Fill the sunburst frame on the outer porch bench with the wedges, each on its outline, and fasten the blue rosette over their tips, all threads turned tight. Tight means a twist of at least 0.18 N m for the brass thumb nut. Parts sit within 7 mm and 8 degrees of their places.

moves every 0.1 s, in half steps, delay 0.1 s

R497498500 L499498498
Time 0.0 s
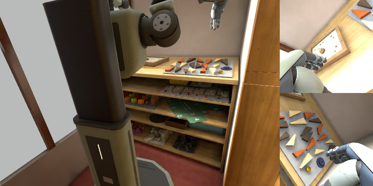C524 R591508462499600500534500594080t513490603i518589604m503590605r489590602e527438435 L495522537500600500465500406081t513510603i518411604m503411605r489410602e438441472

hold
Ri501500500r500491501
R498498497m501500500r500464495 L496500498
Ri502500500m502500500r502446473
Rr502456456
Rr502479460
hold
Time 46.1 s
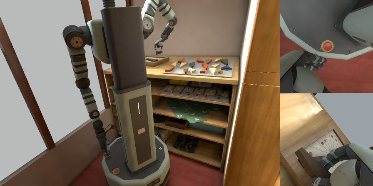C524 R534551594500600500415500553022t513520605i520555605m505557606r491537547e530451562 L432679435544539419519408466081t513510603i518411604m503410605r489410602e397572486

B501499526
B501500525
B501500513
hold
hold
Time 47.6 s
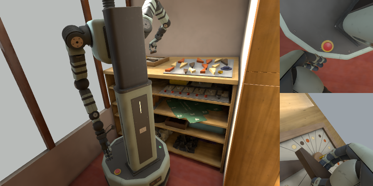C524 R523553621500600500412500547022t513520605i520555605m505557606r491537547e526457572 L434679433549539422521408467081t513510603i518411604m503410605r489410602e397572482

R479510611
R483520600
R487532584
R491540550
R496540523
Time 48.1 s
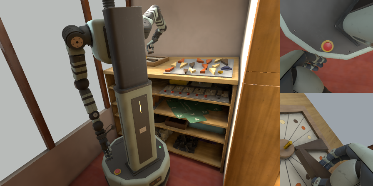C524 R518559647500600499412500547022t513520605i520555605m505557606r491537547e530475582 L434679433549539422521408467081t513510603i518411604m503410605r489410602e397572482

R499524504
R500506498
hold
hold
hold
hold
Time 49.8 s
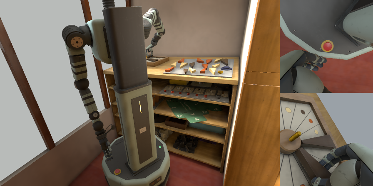C524 R516567647503600506410500543022t513520605i520555605m505557606r491537547e527480585 L434679433549539422521408467081t513510603i518411604m503410605r489410602e397573482

R502512500491500504500
R502506500
Rt499512497
hold
hold
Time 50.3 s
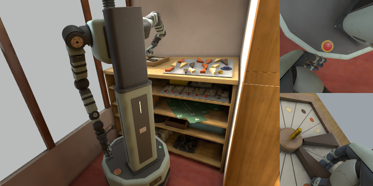C524 R516570648500600500410501543022t513520605i520555605m505557606r491537547e529485585 L434679433549539422521408467081t513510603i518411604m503410605r489410602e397572482

hold
Rt500509498i500496499m500494498
Rt500503500i500499500m500498500
Rt500499500i500501500m500501500
hold
Ri500501500m500501500
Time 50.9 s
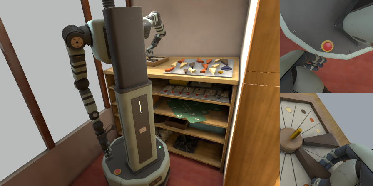C524 R516570648500600500410501543025t512519605i520556605m505558606r491537547e529485585 L434679433549539422521408467081t513510603i518411604m503410605r489410602e397573482

Rt500499500i500501500m500501500
Rt500497500i500503500m500503500
Rt500493500i500507500m500507500r500499502
Rt500492500i500510500m500509500r500498505
Ri500510500m500508500r500498505
Rr500498506
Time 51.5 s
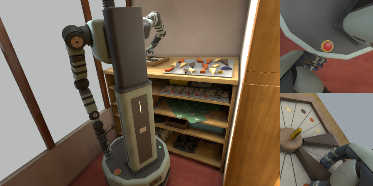C524 R516570648500600500410501543038t512513605i520562605m505564606r491535549e529485585 L434679433549539422521408467081t513510603i518411604m503410605r489410602e397573482

hold
Rr500500503
hold
R499492496
R499470496
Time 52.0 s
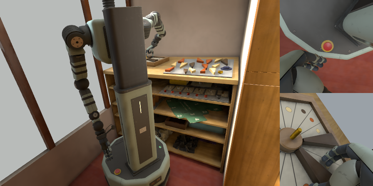C524 R516570648500600500410501543047t512510605i520569605m505569606r491534555e529485585 L434679433549539422521408467081t513510603i518411604m503410605r489410602e397573482

R502446489
R518434462
R535434433
R550452408
R562474391
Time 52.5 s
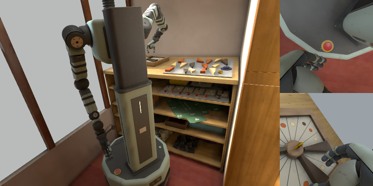C524 R522556638501600500410500543047t512510605i520569605m505569606r491534555e529472580 L434679433549539422521408467081t513510603i518411604m503410605r489410602e397573482

R565490385
R564496383
R564498383
R564498383498498500500
R566498382
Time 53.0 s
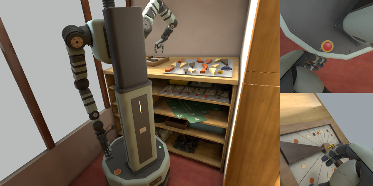C524 R539555609500600501410500543047t512510605i520569605m505569606r491534555e533460571 L434679433549539422521408467081t513510603i518411604m503410605r489410602e397573482

R566498382
R564498383
R563502385
R558516394
R550530408498498498500e553528476
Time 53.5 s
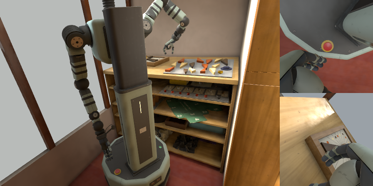C524 R556555579500600501410499543047t512509605i520569605m505569606r491534555e541460565 L434679433549539422521408467081t513510603i518411604m503410605r489410602e397572482

R534544439
R515548471
R504532489
hold
hold
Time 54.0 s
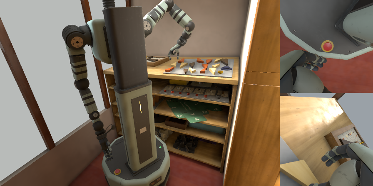C524 R562565568500600500409500542047t512509605i520569605m505569606r491534555e551468563 L435679433549539422521408467081t513510603i518411604m503410605r489410602e397572482

hold
hold
hold
R500498500
hold
hold
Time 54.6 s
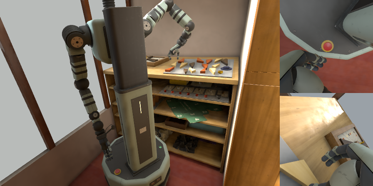C524 R562565568500600500409500542047t512509605i520569605m505569606r491534555e551468563 L434679433549539422521408467081t513510603i518411604m503410605r489410602e397572482

hold
R499524494t500504500i500497500m500496500
R500548490500502500500t500505500i500495500m500494500
R501554492i500495500
R499542496t500505500i500495500m500494500
R498522498t500504500i500495500m500494500
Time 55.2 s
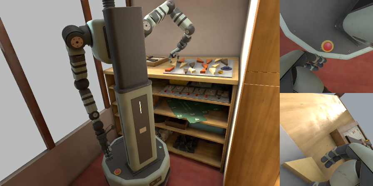C524 R562573567500600500410500543038t513513605i520565605m505564606r491534555e554473563 L434679433549539422521408467081t513510603i518411604m503410605r489410602e397572482

Rt500505500i500495500m500494500
R500498498t500505500i500495500m500494500
Rt500501500i500497500m500494500
Rt500503499i500498500m500498499
R500498498t501508498i500497499m500497498r500500499
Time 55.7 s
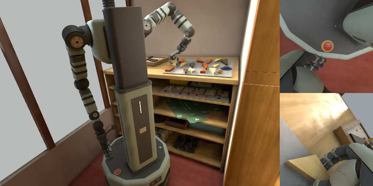C524 R562576567500600500410500543029t513517605i520560606m505557606r491534555e555475563 L434679433549539422521408467081t513510603i518411604m503410605r489410602e397572482

Rt501513497i499496499m500496498r500500497
R500494498t501514497i499494499m500495498
R498470498m500494498
R496442503502504500500r500500498
R485420519502520500500r500500498
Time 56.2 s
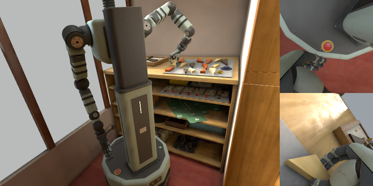C524 R562573567500600500410500543027t513519604i520559606m505557606r491534552e554473563 L435679433549539422521408467081t513510603i518411604m503410605r489410602e397572482

R475412539500538500500
R464430557500554500500r500500498
R458456571502566500500
R457478575502570500500e437460511
R457490575502570500500i500493498r500501498e428476527
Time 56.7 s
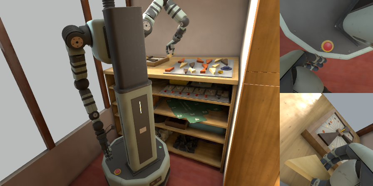C524 R556556577500600500427501568027t513519604i520559606m505557606r491534550e541457563 L434679433549539422521408467081t513510603i518411604m503410605r489410602e397572482

R455496575502570500500e419482533
R455498575502572500500
R455498575502572500500
R456496573502572500500i499494499r500501499
R454496573502572500500e355504518
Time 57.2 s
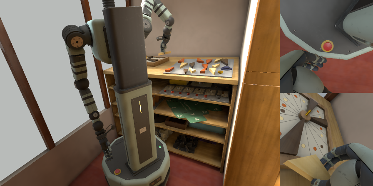C524 R544555599500600499490501599027t513518604i520559605m506557606r491535548e517451570 L434679433549539422521408467081t513510603i518411604m503410605r489410602e397572482

R453498576502572502500e366506502
R455496577504572501500e377514494
R457494575504572499500e381530495
R455496575502572500500e392544497
R455498575502574500500
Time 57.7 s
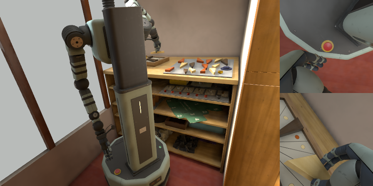C524 R532555619500600499552501586027t513518604i520559606m506557606r491536547e483455572 L434679433549539422521408467081t513510603i518411604m503410605r489410602e397572482

R457498575502574500500
R459498575502572500500
R459500575502572500500
R458504573502572500500
R459510568502566500500
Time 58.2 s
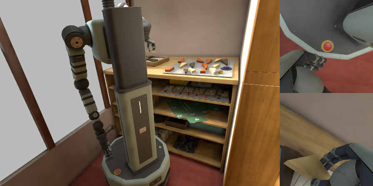C524 R520555639500600499593500536027t513518604i520559606m506557606r491536547e471467575 L434679433549539422521408467081t513510603i518411604m503410605r489410602e397573482

R464516561502560500500
R470524548502548500500
R481538530502532502500
R490536514500518502500
R497518505
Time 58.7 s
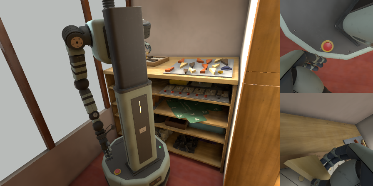C524 R511561654500600500599500489027t513518604i520559606m506557606r491536547e478487587 L434679433549539422521408467081t513510603i518411604m503410605r489410602e397573482

hold
hold
hold
hold
R501504492506502499500
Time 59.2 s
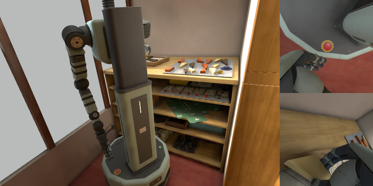C524 R511563655500600500599500485027t513518604i520559606m506557606r491536547e480491588 L434679433549539422521408467081t513510603i518411604m503410605r489410602e397573482

R502510487510504498500
R502512487510502498500
R500512490510500498500
R498510490508500499500
R498504490
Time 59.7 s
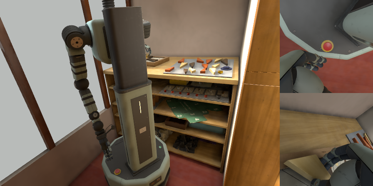C524 R511566654501600506599500484027t513518604i520559606m506557606r491536547e478488587 L434679433549539422521408467081t513510603i518411604m503410605r489410602e397573482

R500498488
R500498488
R501500492494500501500
R500502498488500502500t502512498i499493498
hold
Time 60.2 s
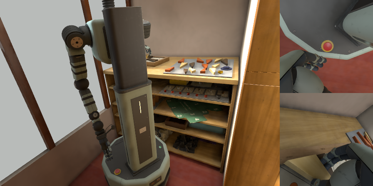C524 R511567652501600507599500484027t513518604i520559606m506557606r491536547e477487586 L434679433549539422521408467081t513510603i518411604m503410605r489410602e397573482

R502500498496500501500
hold
hold
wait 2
R499496496
hold
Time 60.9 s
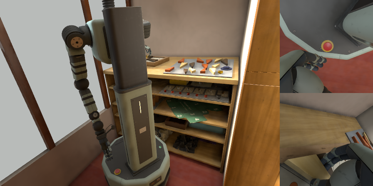C524 R511568652500600502599500484027t513518605i520559605m506556605r491536547e478489587 L434679433549539422521408467081t513510603i518411604m503410605r489410602e397573482

hold
R499498496
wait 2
Rt500506499i500497499m500497499
Rt499500500i500499500m500499500
R499496496t500499500i500501500m500501500
hold
Rt500499500i500501500m500501500
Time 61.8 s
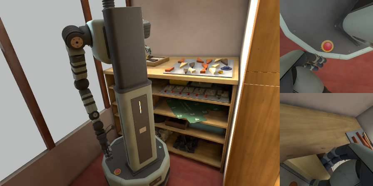C524 R511568652500600502599500484028t513517605i520559605m506557606r491536547e478489587 L434679433549539422521408467081t513510603i518411604m503410605r489410602e397573482

Ri500501500m500502500
Rt500495500i500505500m500505500
Rt500496500m500508500r500499504
Rt499498500
Rr500499504
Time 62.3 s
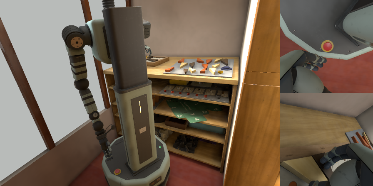C524 R511567651500600502599500484037t513513605i520564605m506562606r491536548e478489587 L434679433549539422521408467081t513510603i518411604m503410605r489410602e397573482

Rr500499505
hold
R501484496r500499504
R503460495
R523442484502504500500
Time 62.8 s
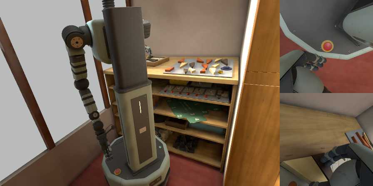C524 R511567651500600502599500484040t513513605i520565605m506566606r491534555e478488587 L434679433549539422521408467081t513510603i518411604m503410605r489410602e397573482

R554440464502508500500
R586454446504510499500
R604472437504512499500
R612488431504512497500e529460493
R611494429504512497500e531470494
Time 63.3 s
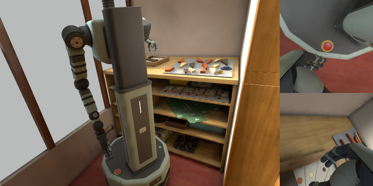C524 R527555642501600505597501477040t513513605i520565605m506566606r491534556e482473583 L434679433549539422521408467081t513510603i518411604m503410605r489410602e397573482

R611496429506514497500
R611498429506514497500
R613498429504514497500
R613496429504512499500
R611496429504512499500
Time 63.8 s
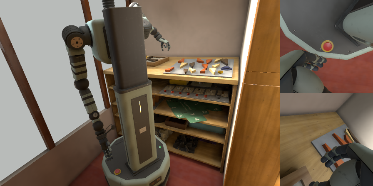C524 R557555624503600509594500465040t513513605i520565605m506566606r491534556e494466582 L434679433549539422521408467081t513510603i518411604m503410605r489410602e397573482

R611496429504514497500
R611498429505514495500e563504501
R611498429506512497500e567506498
R611496429504512497500
R611496429504514497500
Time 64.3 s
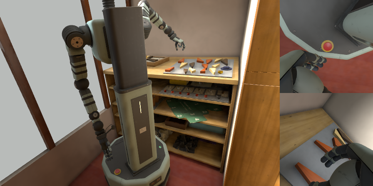C524 R587555606506599512589500455040t513513605i520565605m506566606r491534556e511465582 L434679433549539422521408467081t513510603i518411604m503410605r489410602e397573482

R611496429504514497500
R611496429505512495500
R611496427505512495500
R609496430504514497500
R609498430504514497500
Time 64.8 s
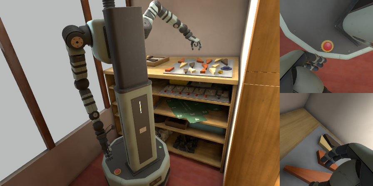C524 R617554588510598515583500444040t513513605i520565605m506566606r491534556e533469577 L435679433549539422521408467081t513510603i518411604m503410605r489410602e397573482

R609500430503512495500
R606508432503512495500
R595522440504512497500
R569538455504508497500
R538548473502504498500
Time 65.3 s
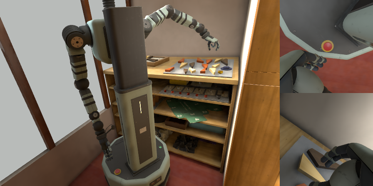C524 R645557571514598516576500435040t513513605i520565605m506566606r491534556e554480567 L434679433549539422521408467081t513510603i518411604m503410605r489410602e397572482

R514538489502502498500
R501518496
R498502498
hold
hold
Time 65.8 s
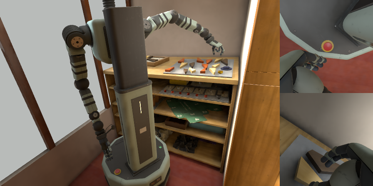C524 R651565568515597517574500433040t513513605i520565605m506566606r491534556e559488564 L434679433549539422521408467081t513510603i518411604m503410605r489410602e397572482

R501526496500502500500t500504500i500497500m500496500
R504552491500504500500t500505499i499498500m499497499r500500499
R504558489t500502500i500499500m500498500r501500500
R501542496t500502500i500499500m500498500r501500500
R498522498t500499500m500499500r500500501
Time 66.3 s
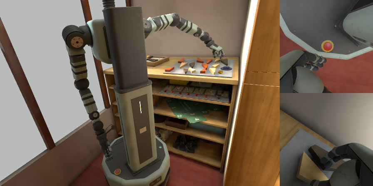C524 R651573567515597516573500432034t513517604i520563605m505563605r492534555e562494562 L435679433549539422521408467081t513510603i518411604m503410605r489410602e397573482

Rt500501500
Rr499500500
hold
hold
Rm500501500
R498500498t500499500
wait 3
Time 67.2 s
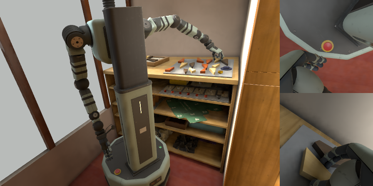C524 R651576567515597517573500432033t513516605i520562605m505562605r491534556e562496562 L434679433549539422521408467081t513510603i518411604m503410605r489410602e397572482

Rt500502500i500498500m500499500
Rt500505500i500495500m500496500
Rt500505500
Rt500505500i500495500m500495500
Rt500500499i499500500m500495500
Rm500498501
Rt500506498i499497499m500499499
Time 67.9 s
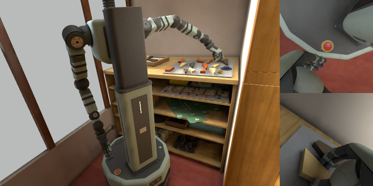C524 R651576567515597516573500432027t513518605i520560606m506558605r491534556e562496562 L434679433549539422521408467081t513510603i518411604m503410605r489410602e397573482

Rt501512498i500494499m500498499r500500498
R498494500t501515498i500493499m500496498
R498472500t501513498r500500497
R496444501m499495498
R481418509500502500500i499492498r500500498
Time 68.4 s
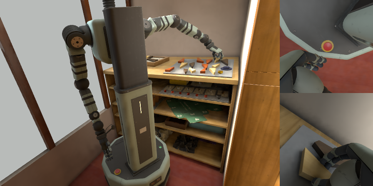C524 R651575567515597517573500432025t513520605i520560606m506558605r491534554e562495562 L435679433549539422521408467081t513510603i518411604m503410605r489410602e397573482

R461408519500504500500r500500498
R432422539500506500500
R408446553500510500500i499493498r500500498
R393472562500512500500
R388490565500512500500r500501498e419468545
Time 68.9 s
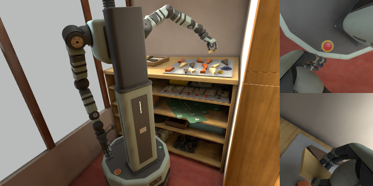C524 R638556575516597516570500429025t512520605i520559605m505558605r491534551e549477570 L434679433549539422521408467081t513510603i518411604m503410605r489410602e397573482

R386498565500512500500
R388500565500512500500
R388500565500512500500r500501498
R387500563500512502500
R388500565500512502500
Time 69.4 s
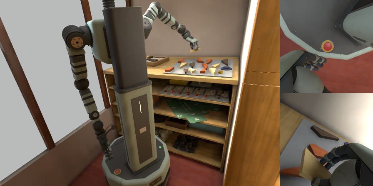C524 R608555592518597514562499421025t512520605i520559605m505558605r491535549e528470580 L434679433549539422521408467081t513510603i518411604m503410605r489410602e397573482

R388500565500512502500
R388500565502512500500
R388500565502512500500
R389498563500512500500
R390498565500512502500
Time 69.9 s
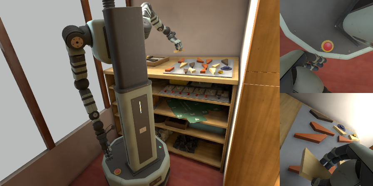C524 R579555610520597512553500415025t512520605i520559605m505558605r491535547e512469584 L434679433549539422521408467081t513510603i518411604m503410605r489410602e397573482

R388500565500512502500
R388500565500512502500
R388500565502512500500
R389502563502512500500
R396512557500512500500
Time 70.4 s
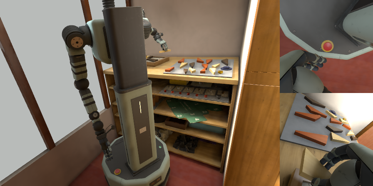C524 R549555627521597510543500410025t512520605i520559605m505558605r491535547e499477588 L434679433549539422521408467081t513510603i518411604m503410605r489410602e397573482

R412526550500510502500
R443538533
R472542513
R490528502500502500500e501524506
hold
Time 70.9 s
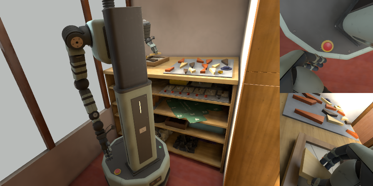C524 R530562638521597508537500407025t512520605i520559605m505558605r491535547e493493591 L434679433549539422521408467081t513510603i518411604m503410605r489410602e397573482

hold
hold
hold
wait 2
R502496498
hold
